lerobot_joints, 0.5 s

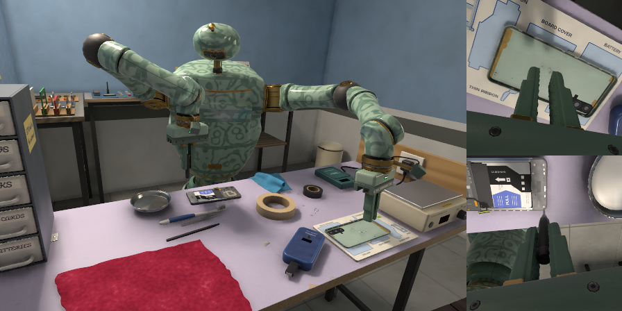R joints 143 24 -119 111 -88 81 -159, 494 -91 101, 1 -1 -100, 50 -86 1, 11. L joints 125 38 -121 59 -97 86 25, 699 376 55, 11 3 -99, 57 -82 4, 12. Torso joints 139. Base. Camera 1282 -34 419, -94 9 -34, 8 100 5
{"right_j1.pos": 143.1, "right_j2.pos": 23.7, "right_j3.pos": -119.0, "right_j4.pos": 111.0, "right_j5.pos": -88.2, "right_j6.pos": 80.8, "right_j7.pos": -158.7, "right_grip.pos": 10, "left_j1.pos": 124.8, "left_j2.pos": 38.5, "left_j3.pos": -121.4, "left_j4.pos": 58.7, "left_j5.pos": -96.7, "left_j6.pos": 86.4, "left_j7.pos": 25.3, "left_grip.pos": 11, "t1.pos": 139.2, "forward.pos": 0.0, "left.pos": 0.0, "turn_left.pos": 0.0}

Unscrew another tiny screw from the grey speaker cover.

{"right_j1.pos": 144.0, "right_j2.pos": 23.4, "right_j3.pos": -119.7, "right_j4.pos": 111.2, "right_j5.pos": -87.4, "right_j6.pos": 80.0, "right_j7.pos": -93.5, "right_grip.pos": 0, "left_j1.pos": 124.9, "left_j2.pos": 38.5, "left_j3.pos": -121.4, "left_j4.pos": 58.8, "left_j5.pos": -96.7, "left_j6.pos": 86.4, "left_j7.pos": 25.3, "left_grip.pos": 11, "t1.pos": 139.3, "forward.pos": 0.0, "left.pos": -0.2, "turn_left.pos": 0.0}
